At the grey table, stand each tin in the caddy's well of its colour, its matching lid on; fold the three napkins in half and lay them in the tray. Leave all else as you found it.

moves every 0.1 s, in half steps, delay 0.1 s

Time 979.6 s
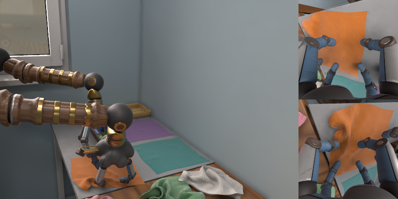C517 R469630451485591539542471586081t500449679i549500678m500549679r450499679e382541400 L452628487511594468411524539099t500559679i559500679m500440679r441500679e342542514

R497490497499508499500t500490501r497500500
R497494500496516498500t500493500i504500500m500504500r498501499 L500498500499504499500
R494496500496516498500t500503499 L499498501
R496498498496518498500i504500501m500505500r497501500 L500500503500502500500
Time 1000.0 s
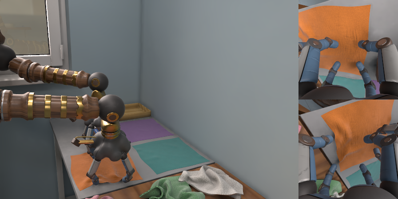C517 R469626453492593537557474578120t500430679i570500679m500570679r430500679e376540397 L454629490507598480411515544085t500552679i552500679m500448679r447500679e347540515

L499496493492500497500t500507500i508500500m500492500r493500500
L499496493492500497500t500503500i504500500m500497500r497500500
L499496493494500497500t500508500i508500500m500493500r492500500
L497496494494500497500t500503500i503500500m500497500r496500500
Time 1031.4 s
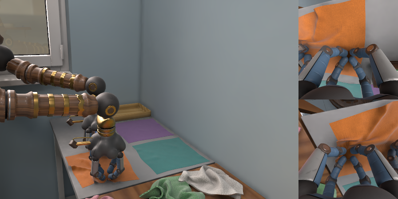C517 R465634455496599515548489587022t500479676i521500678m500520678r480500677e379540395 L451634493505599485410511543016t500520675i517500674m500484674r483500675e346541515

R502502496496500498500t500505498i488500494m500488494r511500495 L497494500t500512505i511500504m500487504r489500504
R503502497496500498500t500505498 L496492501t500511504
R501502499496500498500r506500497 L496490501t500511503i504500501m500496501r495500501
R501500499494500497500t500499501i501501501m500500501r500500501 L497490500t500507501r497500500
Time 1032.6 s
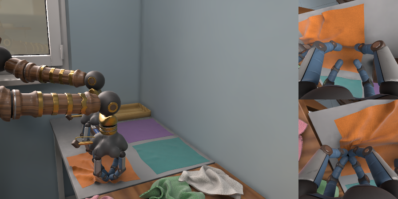C517 R467634453498600505548496588007t500485675i512500674m500512675r488501675e381541397 L450627492506598481411514543059t500540679i539500679m500461679r461500679e343541514

L496490493496500498500i504500500
Rt500503499i494500497 L495490491t500506500i506500500m500494500r493500500
L495490491497500500500t500504500r496500500
L496492490496500498500t500506500i506500500m500494500r494500500
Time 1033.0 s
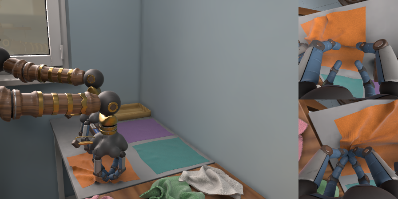C517 R467634453498600505548496588006t500485675i512500674m500511675r488501674e381541397 L450626490507598479411516542070t500545679i544500679m500456679r455500679e342541514

L496494493r496500500
Rm500493497 L496496496t500504500i504500500m500496500r496500500
Ri494500497 L497496497
hold
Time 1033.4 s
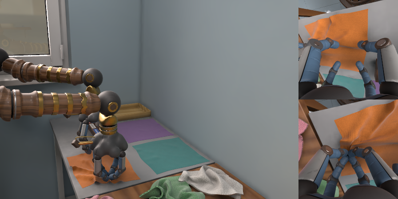C517 R467634453498600505548496588006t500485675i511500674m500511675r488501674e381541397 L449624488508597477411517542081t500551679i550500679m500450679r450500679e341542514

Rt500504499m500493496 L499498499i501500500
Rr507499497
Rt500504498
R501504499i493500497
Rt500504498m500492496
Ri493500496 L500500500
hold
Rr507500496 L500498500
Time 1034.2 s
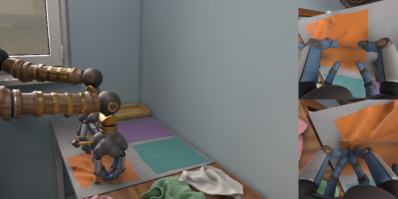C517 R467634453498600505548497588006t500485676i511500675m500511675r489500675e381541397 L450625488508597477411517542082t500551679i551500679m500450679r450500679e341542514

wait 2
R501502499
R501500499
R500498497
R500494497
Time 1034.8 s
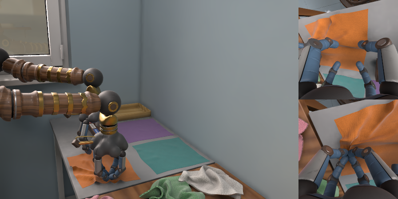C517 R467634453498600505548496588005t500486676i511500675m500511675r489500675e381541397 L450624488508597477411517542082t500551679i551500679m500450679r450500679e342542514

R499492499
R497490500t500502499i495501498m500495497r505501498
R497488500t500499501i499501500m500499500r501501500
R497486500t500498502i500501501m500500501r500501501
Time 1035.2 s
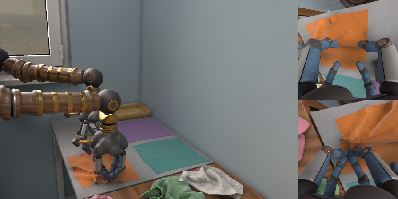C517 R467632452499600505548496588005t500486676i511499675m500511676r488499675e381540397 L450624488508597477411517542082t500551679i551500679m500450679r450500679e341542514

R499484501t500500501i498501499m500498499r502501499
R499484501t500498502i504501503m500503502r497500503
R497482500t500502502i500501503m500499503r500500503
R497480500m500499502
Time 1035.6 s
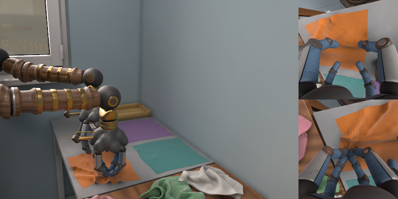C517 R467629453499600505548496588009t500485678i514500678m500513678r486500679e380540396 L450624488508597477411517542082t500551679i551500679m500450679r450500679e341542514

R497480500t500504500i496500500m500496500r504500500
R497484500t500505500i494500500m500494500r506500500
Rt500505500i494500500r506500500
Rt500506500i493500499m500494499r507500499
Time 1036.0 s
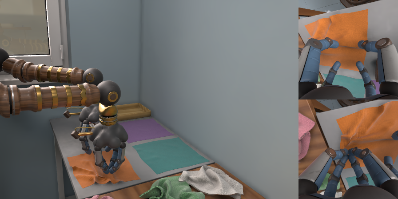C517 R467625453499600505548496588004t500488680i512500681m500511681r488500681e380540396 L450624488508597477411517542082t500551679i551500679m500450679r450500679e341542514

Rt500505497i492500496m500492496r508500496
R497498500t500507496i490500494m500489494r511500494 L497500500
Ri490500495m500490495r510500495 L499504499501498499500
Rt500507497i490500495m500490495r510500495 L501506499500498497500
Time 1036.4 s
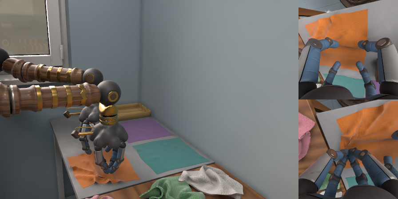C517 R467625453499600505548496588002t500489680i511500681m500510681r489500681e380540396 L450625488508597478411517541082t500551679i551500679m500450679r450500679e341542514

L503508497502496496500
Rm501491495 L503510497502496496500t500499500
L502512496502496496500i499500500
Ri491499495 L503510497502496496500
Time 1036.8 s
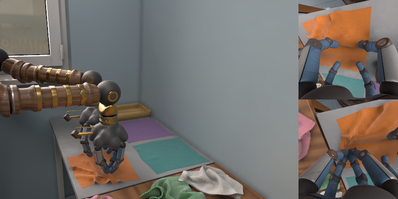C517 R467625453499600505548496588002t500489681i511500681m500511681r489500681e380540396 L451627488511597479410519539081t500550679i551500679m500450679r450500679e341542513

Rm500491495r509500495 L501508499502498496500
Rt500506496 L501506499500498497500
L499508499
Rr509501495 L497508500
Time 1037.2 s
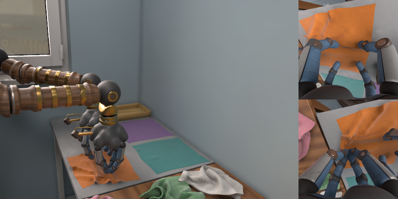C517 R467625453499600505548496588002t500489680i511500681m500510681r489500681e380540396 L452630487513597480410520538081t500550679i550500679m500450679r450500679e341542513

Rm500492495 L497508500
Rt500506497i492499495r508500495 L499506501
Rm501492495 L499504501
hold
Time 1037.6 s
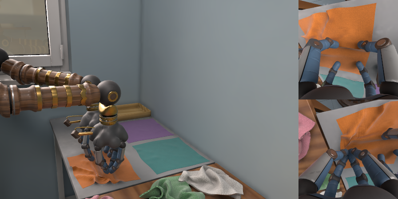C517 R467625453499600505548496588002t500489680i511500681m500511680r489500681e380540396 L452631487513597480410520538080t500550679i550500679m500450679r450500679e341542513

Rt500505497
Rr508500496 Lt500501500
L497502500
Rm500493496
Rt500505497i492499496 L500502500
L501502501
Ri493500496 L506502503t500501501
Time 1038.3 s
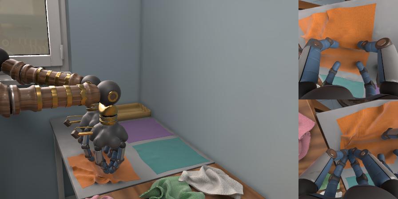C517 R467625453499600505548496588002t500489680i511500680m500511680r489500680e380540396 L452631487513597480409520538080t500550678i550500679m500450679r450500679e342541513

Rr507500496 L507502504t500501501
Rm501493496 L507502504
L507502504
Rt500504497 L507502504
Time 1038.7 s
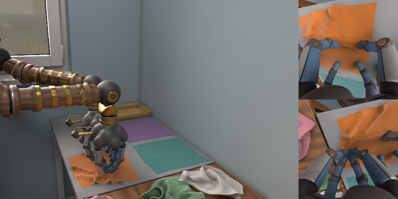C517 R467625453499600505548496588002t500489680i511500680m500511680r489500680e380540396 L454631488512597480409519537082t500551679i550500679m500450679r450500679e344541514

Ri493499496 L507502504
Rr507501496 L506502503
Rm500494496 Lt500499500
hold
